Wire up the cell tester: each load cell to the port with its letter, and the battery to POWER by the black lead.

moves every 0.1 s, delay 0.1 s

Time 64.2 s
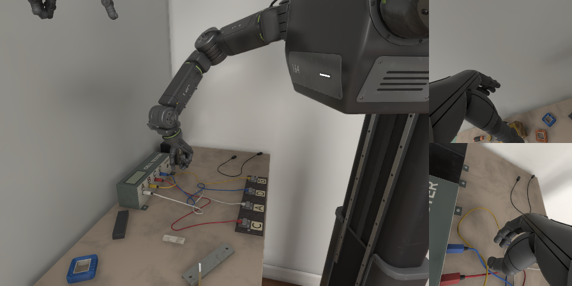C522 R473603445481597485576524560024t513521604i520557605m506558605r492534555l482533550e504503473 L447491358500600500600500508081t513510603i518411604m503410605r489410602l476412586e506435293

R540501543502524499500
R540501543502524499500
R541500543502524499500
R541500542503524499500
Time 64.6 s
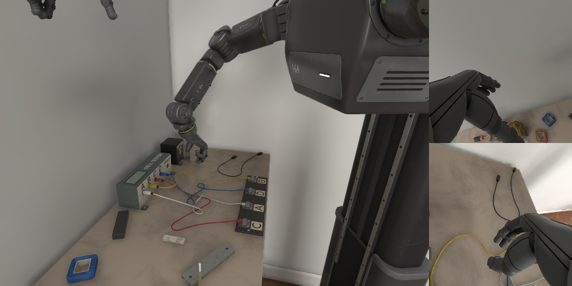C522 R486603459479597493590522538024t513521604i520557605m506558605r492534555l482533550e516501482 L447491358500600500600500508081t513510603i518411604m503410605r489410602l476412586e506435293

R540500542503524499500
R540501542503524499500
R540501543502524499500
R540501543502524498500
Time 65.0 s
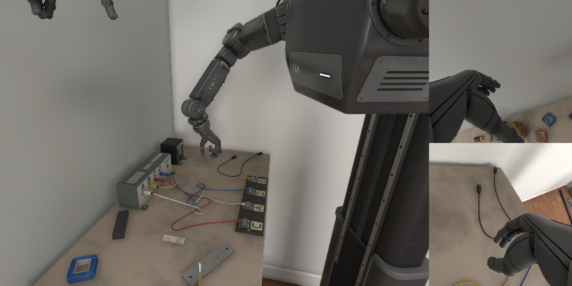C522 R499604473479598502597521513024t513521604i520557605m506558605r492534555l482533550e527498488 L447491358500600500600500508081t513510603i518411604m503410605r489410602l476412586e506435293

R540500543502524498500
R540501542502524498500
R539505542503524498500
R537509540502523498500
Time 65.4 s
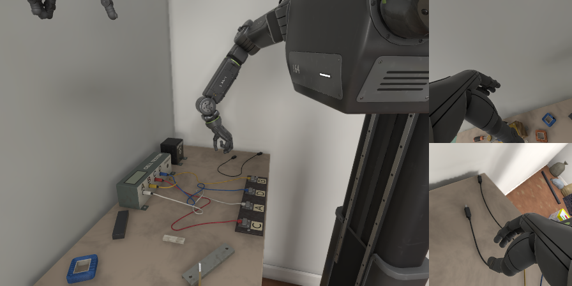C522 R512604487482598509597519487024t513521604i520557605m506558605r492534555l482533550e536495491 L447491358500600500600500508081t513510603i518411604m503410605r489410602l476412586e506435293

R530515533502520499500
R522517525502516499500
R513514514502510500500
R507507506501506500500
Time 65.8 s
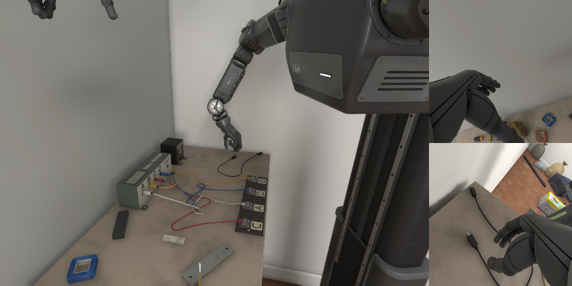C522 R521609498487598514592517466024t513521604i520557605m506558605r492534555l482533550e537497491 L447491358500600500600500508081t513510603i518411604m503410605r489410602l476412586e506435293

R503502501
hold
hold
hold
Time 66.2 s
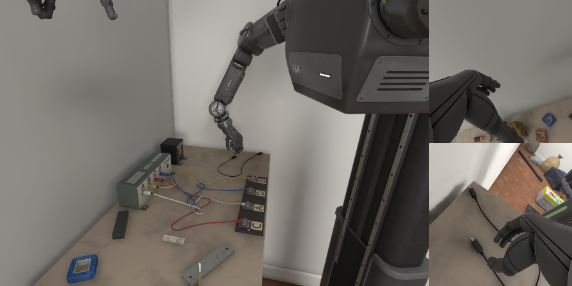C522 R522611499487598515591518463024t513521604i520557605m506558605r492534555l482533550e536497491 L447491358500600500600500508081t513510603i518411604m503410605r489410602l476412586e506435293

hold
R502505504498501495500
R502511508497503491500
R502518511495505487500
